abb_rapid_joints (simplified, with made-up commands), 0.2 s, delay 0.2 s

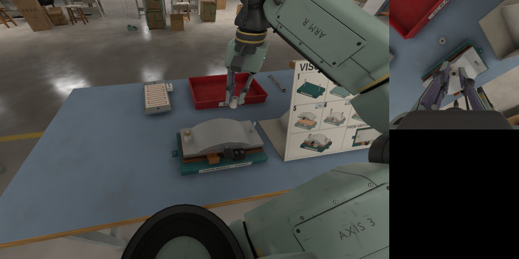R joints 88 112 -61 104 -59 110 -114, 577 -198 1022, -1 0 -100, -62 -79 0, 20. Torso joints 557. Base. Head -10 48. Camera 234 -14 1285, 66 -12 -74, -17 -98 0
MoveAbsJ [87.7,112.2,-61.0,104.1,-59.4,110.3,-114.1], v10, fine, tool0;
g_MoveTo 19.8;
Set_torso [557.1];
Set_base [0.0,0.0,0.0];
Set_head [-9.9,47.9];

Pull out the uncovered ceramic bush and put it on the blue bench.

MoveAbsJ [76.0,109.9,-69.1,105.1,-64.5,103.4,-106.0], v300, fine, tool0;
g_MoveTo 10.1;
Set_torso [558.0];
Set_base [-0.1,0.1,0.0];
